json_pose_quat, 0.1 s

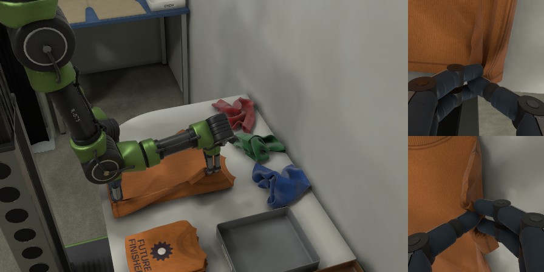R 488 -96 113, 0 0 -100, 0 -100 0, 0, tips 0 -5 141, 12 6 144, -12 7 144. L 175 -90 65, 1 -1 -100, 0 -100 1, 0, tips 0 0 140, 12 -1 143, -12 -2 143. Base. Camera 147 -1087 1152, 23 72 -65, 95 -30 0
{"right": {"position": [0.488, -0.096, 0.113], "rotation": [0.002, 1.000, -0.002, 0.000], "gripper": 0.000, "thumb": [0.000, -0.005, 0.141], "index": [0.012, 0.006, 0.144], "middle": [-0.012, 0.007, 0.144]}, "left": {"position": [0.175, -0.090, 0.065], "rotation": [0.004, 1.000, 0.001, 0.003], "gripper": 0.000, "thumb": [0.000, 0.000, 0.140], "index": [0.012, -0.001, 0.143], "middle": [-0.012, -0.002, 0.143]}, "base": [0.000, 0.000, 0.000]}

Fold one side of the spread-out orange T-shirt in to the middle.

{"right": {"position": [0.487, -0.069, 0.109], "rotation": [0.000, 1.000, -0.002, 0.000], "thumb": [0.000, 0.015, 0.129], "index": [0.012, -0.011, 0.135], "middle": [-0.012, -0.009, 0.135]}, "left": {"position": [0.174, -0.076, 0.063], "rotation": [0.003, 1.000, 0.001, 0.003], "thumb": [0.000, -0.018, 0.129], "index": [0.012, 0.014, 0.135], "middle": [-0.012, 0.014, 0.134]}}
